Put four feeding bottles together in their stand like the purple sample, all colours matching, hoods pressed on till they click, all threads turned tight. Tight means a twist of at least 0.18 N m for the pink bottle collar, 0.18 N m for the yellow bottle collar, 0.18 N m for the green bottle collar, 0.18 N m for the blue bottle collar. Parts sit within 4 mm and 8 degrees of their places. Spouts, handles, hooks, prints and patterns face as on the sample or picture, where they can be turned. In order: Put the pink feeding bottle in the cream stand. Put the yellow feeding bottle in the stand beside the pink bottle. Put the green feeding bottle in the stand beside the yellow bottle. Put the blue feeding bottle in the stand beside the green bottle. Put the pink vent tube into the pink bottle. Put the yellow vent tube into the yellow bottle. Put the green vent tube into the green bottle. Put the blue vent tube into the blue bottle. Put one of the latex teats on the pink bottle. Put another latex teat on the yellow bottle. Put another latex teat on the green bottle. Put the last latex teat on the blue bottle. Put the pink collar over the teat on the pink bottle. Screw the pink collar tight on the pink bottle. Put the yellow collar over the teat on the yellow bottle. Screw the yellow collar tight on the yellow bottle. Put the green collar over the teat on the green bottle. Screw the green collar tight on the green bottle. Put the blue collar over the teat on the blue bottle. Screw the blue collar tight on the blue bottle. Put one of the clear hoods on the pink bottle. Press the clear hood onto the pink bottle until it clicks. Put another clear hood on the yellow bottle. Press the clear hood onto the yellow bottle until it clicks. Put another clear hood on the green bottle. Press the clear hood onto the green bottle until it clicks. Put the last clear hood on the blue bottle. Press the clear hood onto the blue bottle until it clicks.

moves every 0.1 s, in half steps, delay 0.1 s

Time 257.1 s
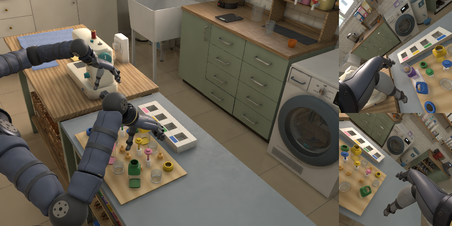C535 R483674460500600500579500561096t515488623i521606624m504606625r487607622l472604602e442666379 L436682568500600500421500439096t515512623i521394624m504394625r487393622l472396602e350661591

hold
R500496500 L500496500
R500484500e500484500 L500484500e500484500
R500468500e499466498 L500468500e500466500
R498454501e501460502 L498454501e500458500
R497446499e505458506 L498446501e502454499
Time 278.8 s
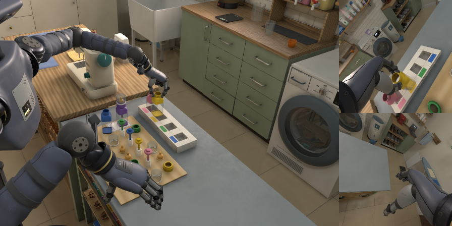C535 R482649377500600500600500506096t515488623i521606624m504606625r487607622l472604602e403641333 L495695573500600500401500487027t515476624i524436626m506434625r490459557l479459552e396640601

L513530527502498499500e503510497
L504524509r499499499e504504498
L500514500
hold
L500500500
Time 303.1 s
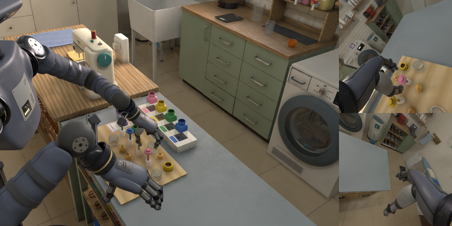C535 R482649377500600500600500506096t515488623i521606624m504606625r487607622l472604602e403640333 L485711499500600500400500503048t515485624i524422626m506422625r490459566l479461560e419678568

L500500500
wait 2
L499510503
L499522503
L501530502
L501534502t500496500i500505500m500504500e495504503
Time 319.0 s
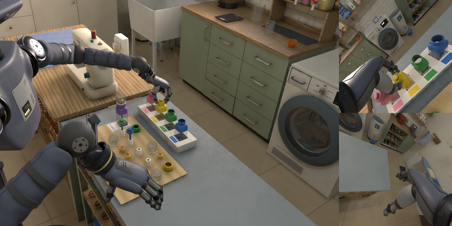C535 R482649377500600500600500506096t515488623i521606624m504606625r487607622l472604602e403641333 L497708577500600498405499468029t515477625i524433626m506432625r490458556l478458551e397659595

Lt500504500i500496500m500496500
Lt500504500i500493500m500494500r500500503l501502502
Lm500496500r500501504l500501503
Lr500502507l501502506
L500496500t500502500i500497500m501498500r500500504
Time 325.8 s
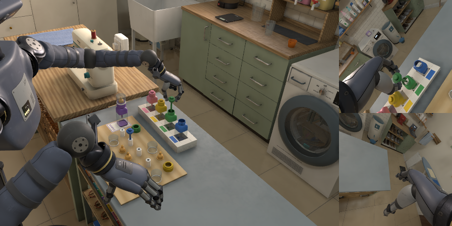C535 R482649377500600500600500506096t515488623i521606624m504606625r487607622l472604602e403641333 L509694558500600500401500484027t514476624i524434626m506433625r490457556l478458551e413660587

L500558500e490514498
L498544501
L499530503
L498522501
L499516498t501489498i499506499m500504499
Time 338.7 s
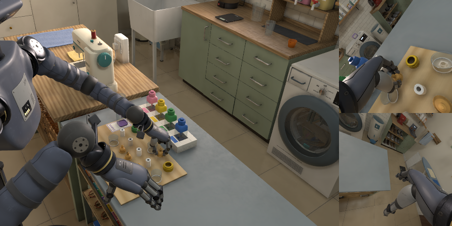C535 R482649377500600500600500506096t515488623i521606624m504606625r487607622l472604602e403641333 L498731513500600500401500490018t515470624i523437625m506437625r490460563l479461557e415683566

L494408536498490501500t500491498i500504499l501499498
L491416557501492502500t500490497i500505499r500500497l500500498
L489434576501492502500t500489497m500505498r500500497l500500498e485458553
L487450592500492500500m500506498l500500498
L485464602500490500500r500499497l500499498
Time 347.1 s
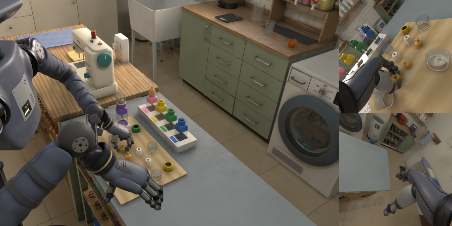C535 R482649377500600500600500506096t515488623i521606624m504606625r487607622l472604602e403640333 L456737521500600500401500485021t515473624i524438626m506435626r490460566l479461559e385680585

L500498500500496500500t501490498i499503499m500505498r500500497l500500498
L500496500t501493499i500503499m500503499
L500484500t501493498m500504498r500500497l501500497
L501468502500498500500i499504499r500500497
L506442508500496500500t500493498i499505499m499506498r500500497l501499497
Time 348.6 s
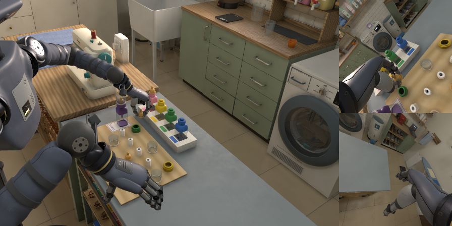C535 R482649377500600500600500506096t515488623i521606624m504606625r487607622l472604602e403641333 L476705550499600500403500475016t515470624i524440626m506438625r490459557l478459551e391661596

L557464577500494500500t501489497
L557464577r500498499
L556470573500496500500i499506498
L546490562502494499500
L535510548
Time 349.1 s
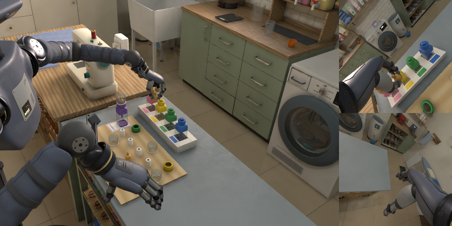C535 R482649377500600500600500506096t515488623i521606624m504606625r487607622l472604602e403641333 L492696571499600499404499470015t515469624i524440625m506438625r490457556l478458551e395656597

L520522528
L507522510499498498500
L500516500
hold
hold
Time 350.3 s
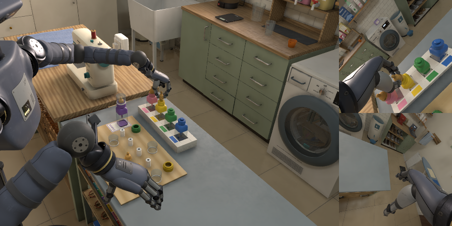C535 R482649377500600500600500506096t515488623i521606624m504606625r487607622l472604602e403641333 L497701577500600500405500468015t515469624i524440625m506438625r490457556l478458551e397658595

L500516500
L500518500
L500516500m500503499
hold
hold
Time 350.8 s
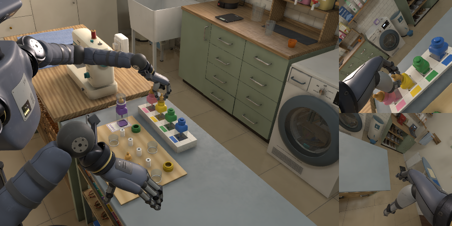C535 R482649377500600500600500506096t515488623i521606624m504606625r487607622l472604602e403641333 L497704577500600500405500468015t515469624i524440625m506438625r490457556l478458551e397659595

hold
hold
Lt500491498i499505499m500503500
L500502500500498500500t500497500i500502500m500501500
Lt500501500i500499500m500499500
L500502500501498502500t500501500i500498500m500498500
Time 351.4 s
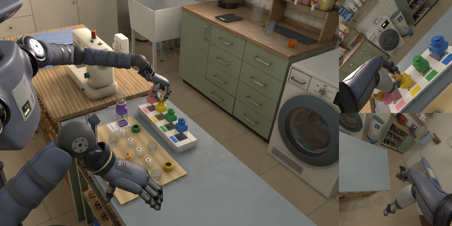C535 R482649377500600500600500506096t515488623i521606624m504606625r487607622l472604602e403641333 L497704577501600500405500467018t515471625i524439626m506437625r490457556l478458551e397660595

L500500500501496502500t500502500i500496500m500496500
L500498500t500503499i500496499m500495500
L500486500t500510499i500488499m500488500r500502503l500502504
L500466500500502500500t501508500r500501503l500501503
L498438496500510500500t501505500m500494500r500502507l501502506e501470513
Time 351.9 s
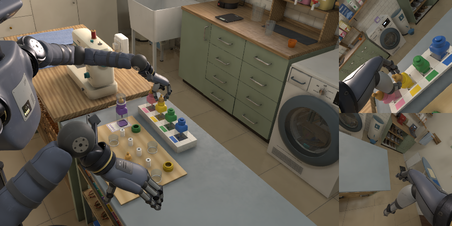C535 R482649377500600500600500506096t515488623i521606624m504606625r487607622l472604602e403641333 L497703577500600500406500466029t514476624i524433625m506431625r490457556l478459551e398660595

L493418490499516498500r500501503
L481426467500518500500m500501500r500500502l500500503
L469450442498520501500r500500502l500500502
L464490426498520501500
L460528422500520500500l501501502
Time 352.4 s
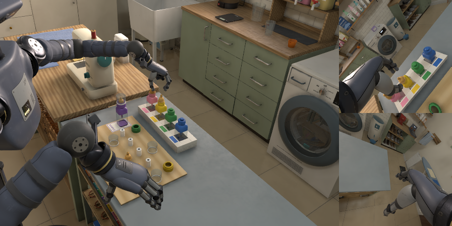C535 R482649377500600500600500506096t515488623i521606624m504606625r487607622l472604602e403641333 L493686570500600500402500479041t515481624i524425625m506425625r490459562l478460557e397653598

L460548422500520500500r500500502
L460552424500520500500
L460554422498520501500l500500501
L460554422498520501500r500501501
L460554422500520500500
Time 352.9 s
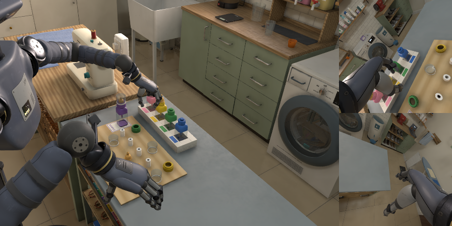C535 R482649377500600500600500506096t515488623i521606624m504606625r487607622l472604602e403641333 L482698548500600500400500498041t515481624i524425625m506425625r490459565l479461559e394658597

L460552424500520500500
L460552424500520500500
L460554424500520500500
L460554424500520500500
L459552424500520500500
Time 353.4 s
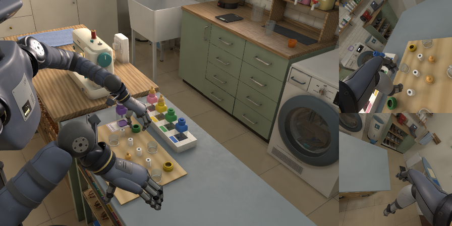C535 R482649377500600500600500506096t515488623i521606624m504606625r487607622l472604602e403641333 L471713527500600500402500518041t515481624i524425625m506425625r490460566l478461560e393668592

L465546433498518501500e504532476
L473540446498514501500
L483532468500508500500
L492524486
L497514497
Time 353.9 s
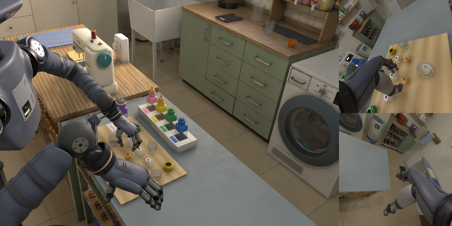C535 R482649377500600500600500506096t515488623i521606624m504606625r487607622l472604602e403641333 L463725510500600500405500532041t515481624i524425625m506425625r490460566l478461560e394677585

L500506500
hold
hold
hold
L499512503
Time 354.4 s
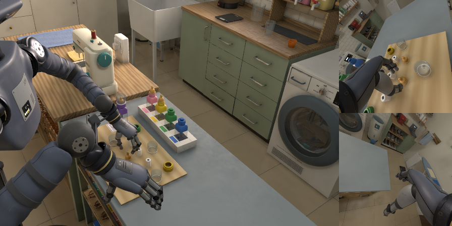C535 R482649377500600500600500506096t515488623i521606624m504606625r487607622l472604602e403641333 L463727510500600500405500532041t515481624i524425625m506425625r490460566l478461560e393678584

L500526504
L501536502
L500538500t500496500i499503500m500504500
L500534500t500495500i499504500m500505500
L500526500
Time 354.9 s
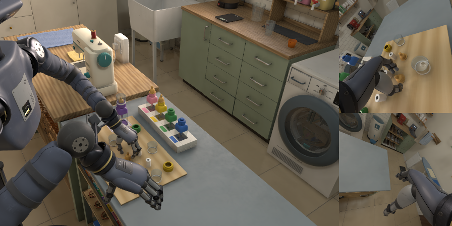C535 R482649377500600500600500506096t515488623i521606624m504606625r487607622l472604602e403641333 L463735510500600500405500532037t515479624i524427625m506427625r490460566l478461560e392680583

Lt500496500i500503500m500505500
L498502501t500497500i500503500m500505500
Lt500497500i500503500
L500500500t500496500i500503500m500505500
Li500503500m500505500
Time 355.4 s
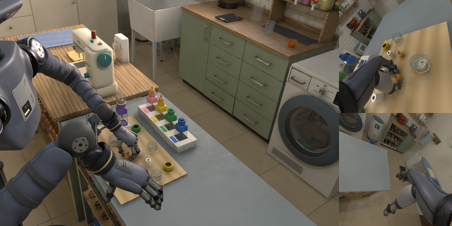C535 R482649377500600500600500506096t515488623i521606624m504606625r487607622l472604602e403641333 L463737510500600500405500532026t516474624i523432625m506434625r490460566l478461560e391681583

Lt499496500i500503500m500505500
Lt499501500i500503501m500499500
Li500503501
L500500500500498500500i500504500
Li500506500
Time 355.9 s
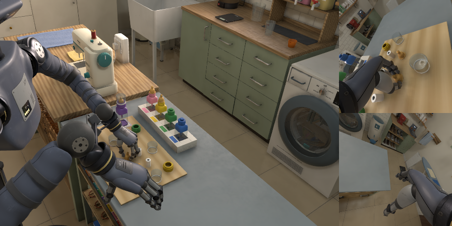C535 R482649377500600500600500506096t515488623i521606624m504606625r487607622l472604602e403641333 L463737510500600500405500532023t515474624i523436626m506435626r490460566l478461560e391681583

L500496500500498500500i500506500
L501482502500496500500i500503500
L502462504500496500500t501494499i500501499m500503499l501500499
L509434511500492500500t501492499r500500497l501500497
L521412521500488500500
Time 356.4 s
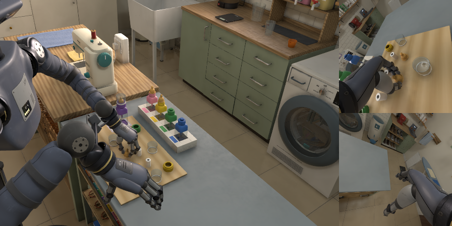C535 R482649377500600500600500506096t515488623i521606624m504606625r487607622l472604602e403641333 L463731511500600500404500528021t515473624i524439626m506436625r490460566l479461559e391680583

L537414538500486500500i499504499m500502500r500500497
L553426553501486502500t500494499i499506498m500503499r500500497l500500498
L562440564501486502500t500493498i499507498l500500498e527458521
L567452570500486500500i499506498m500503499r500500497l501499498
L572460575500486500500t501492498m500503499r500499497l501499498
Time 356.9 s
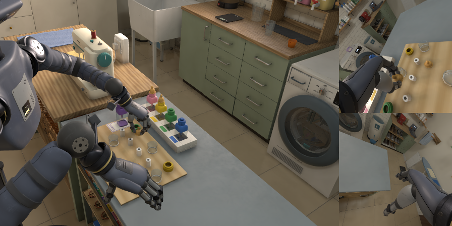C535 R482649377500600500600500506096t515488623i521606624m504606625r487607622l472604602e403641333 L476710524500600500401500515018t515471624i524440625m506438625r490460561l479461555e398671588

L572462575500486500500l501499498
L572460575500486500500r500499498l500500498
L572460575500486500500
L571460573502486499500t501491498r500499498l500499499
L570464571501486497500t502490498i499506499m500503499l500499499
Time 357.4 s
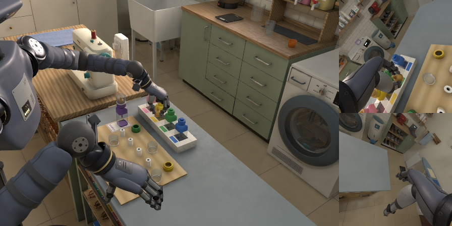C535 R482649377500600500600500506096t515488623i521606624m504606625r487607622l472604602e403641333 L496700545499600500400499502017t515471624i524440625m506438625r490459558l479460553e404665589

L562482564499488498500t502489497i499507498m500504498
L550502552500490500500r499499499l500499499
L530516532502494499500
L511524510m500504499r499499499
L501518502t501491498i499506498m500503500
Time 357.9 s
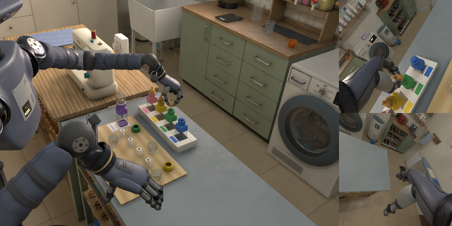C535 R483649377500600500600500506096t515488623i521606624m504606625r487607622l472604602e403641333 L510698559500600500400499493015t515470624i524441625m506439624r490458556l478458551e411663587

Lt501493499i499505499m500502500
hold
Lt501493498
hold
hold
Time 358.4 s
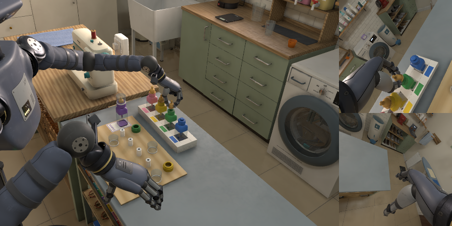C535 R482649377500600500600500506096t515488623i521606624m504606625r487607622l472604602e403641333 L510700559500600500400500493016t515470624i524441626m506439625r490457556l478458551e411664586

L497504499
L497508499
L498512501
L500516500
L500518500
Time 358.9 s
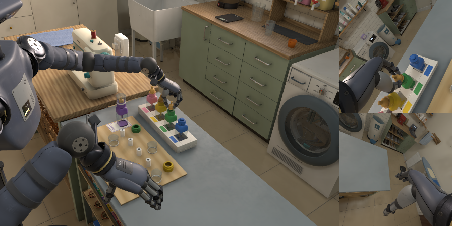C535 R482649377500600500600500506096t515488623i521606624m504606625r487607622l472604602e403641333 L509702559500600500400500493016t515471624i524441626m506439625r490457556l478458551e410664586

L500518500
L497516499t501491498i499505498
Lt501492498i499505498
Lt501491498
Lt501490498i499506498
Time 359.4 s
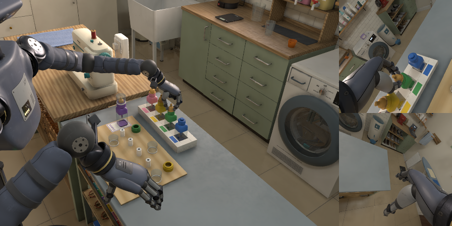C535 R482649377500600500600500506096t515488623i521606624m504606625r487607622l472604602e403641333 L509705559500600500400500493017t515472624i524440626m506439625r490457556l478458551e410665586

Lt501492498i499505498
L500502500500498500500t500497500i500502500m500501500
Lt500501500i500499500m500499500
L500502500500498500500t500502500i500498500m500498500
L500502500500496500500t500503500i500497500m500496500
Lt500504500i500496500m500495500
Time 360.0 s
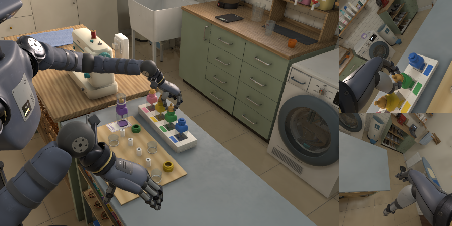C535 R482649377500600500600500506096t515488623i521606624m504606625r487607622l472604602e403641333 L509705559500600500400500491021t515474625i524438626m506438624r490457556l478458551e410665586

L500498500500498500500t500509500i500486500m500487501r500500503l501502502
L500486500t500506500i499485499m500486501r500501504l501503503
L500468500i499491500m500488501r500502507l501502506
L499440498500506500500i499499500m500497500r500500504l500501505
L494420492500512500500i500502500m500502500r500500504
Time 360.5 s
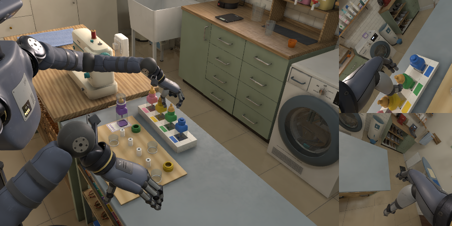C535 R482649377500600500600500506096t515488623i521606624m504606625r487607622l472604602e403641333 L509700559500600500400500490043t514481625i524424625m506422625r490459561l479461556e410665586

L483424468500514500500m500504500r500500502l500500502e509470511
L472448444499514503500r500500502l501500502
L463490429499514503500r500500502
L460526422500514500500
L461548421500514500500r500501501
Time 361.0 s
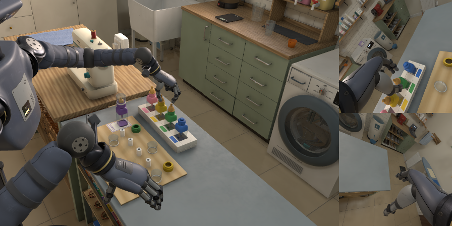C535 R482649377500600500600500506096t515488623i521606624m504606625r487607622l472604602e403641333 L502688545500600500400500503041t514481625i524426625m506426625r490459565l479461559e412660588

L462552423500516500500
L461552425500516500500
L461554425498514501500
L460554424498514501500
L460554424500514500500
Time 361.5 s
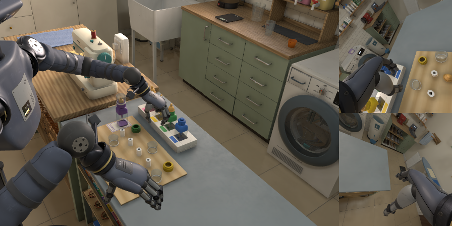C535 R482649377500600500600500506096t515488623i521606624m504606625r487607622l472604602e403641333 L492702524500600500402500518041t514481625i524426625m506426625r490460566l479461559e410669584

L461552425500514500500
L461552425500514500500
L461552425500514500500
L462552427500514500500
L468548435500514500500e500526471
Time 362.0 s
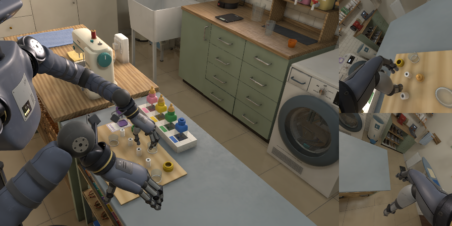C535 R482649377500600500600500506096t515488623i521606624m504606625r487607622l472604602e403641333 L480718501500600500405500532041t514481625i524426625m506426625r490460566l479461559e409681573

L474542448500510500500
L483532468
L492524486498502501500
L499514498
hold
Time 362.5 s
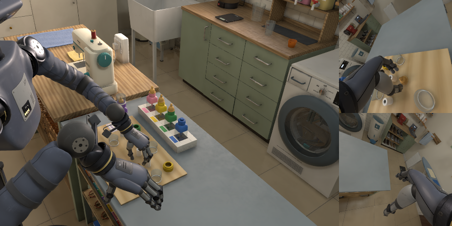C535 R482649377500600500600500506096t515488623i521606624m504606625r487607622l472604602e403641333 L476726493500600500407500537041t514481625i524426625m506426625r490460566l479461559e409685569

hold
L500500500
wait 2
L499512503
L499524503
L499534503
L500540500t501495500i500504500m500504500
